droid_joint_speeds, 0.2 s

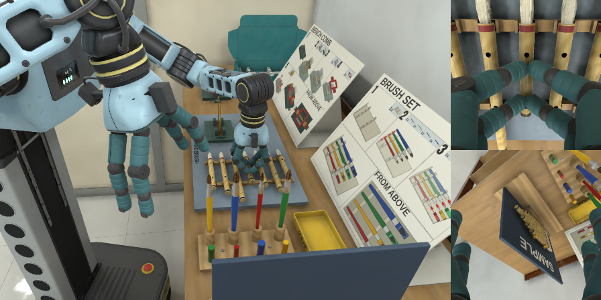R joints 113 79 -86 125 98 -99 -24, 410 -306 305, 26 0 -97, 33 94 9, 112, tips 19 -66 131, 19 66 131, -19 66 131, -19 -66 131. L joints 50 14 -54 81 46 -103 -117, 504 65 42, 0 0 -100, 97 24 0, 0, tips 19 9 128, 19 -6 127, -19 -6 127, -19 7 127. Torso joints 689. Base. Camera 532 -643 583, -11 81 -57, 99 14 2

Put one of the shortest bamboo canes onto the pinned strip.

[-0.01, -0.02, -0.01, -0.02, -0.01, 0.00, 0.00, 0.00, 0.000, 0.000, 0.000, 0.000, 0.000, 0.000, 0.000, 0.000, 0.000, 0.000, 0.000, 0.000, 0.00, 0.00, -0.01, -0.03, 0.00, 0.03, -0.02, 0.85, 0.000, 0.034, 0.018, 0.000, -0.050, 0.023, 0.000, -0.052, 0.024, 0.000, 0.051, 0.024, 0.000, 0.000, 0.000, 0.00]
